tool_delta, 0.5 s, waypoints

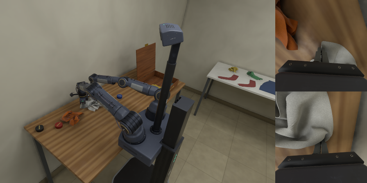R -326 992 1328, -3 100 2, -81 -3 58, 3. L -385 990 1174, -1 100 0, -25 0 97, 2. Base. Camera 1006, 6 55 83, 99 -11 0

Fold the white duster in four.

R497486478497499490497 L493491478498502507498 B500500500
